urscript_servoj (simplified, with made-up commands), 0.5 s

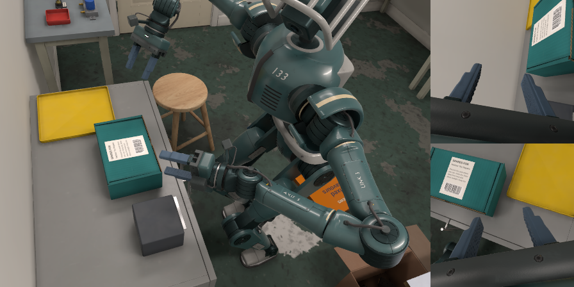R joints 109 66 -94 126 -94 66 32, 454 -192 203, 50 30 -81, 52 -86 0, 60. L joints 105 80 -122 138 -23 -21 -159, 453 169 192, 79 -60 -14, -17 1 -98, 60. Torso joints 311. Base. Camera 590 692 906, -29 -59 -76, -94 33 11
right: servoj([1.9052, 1.1519, -1.6347, 2.1961, -1.6366, 1.1467, 0.5604])
right: rq_move(116)
left: servoj([1.8315, 1.4024, -2.1252, 2.4076, -0.3968, -0.3662, -2.7703])
left: rq_move(116)
set_torso([0.311])
set_base([0.000, 0.000, 0.0000])

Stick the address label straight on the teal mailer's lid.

halt
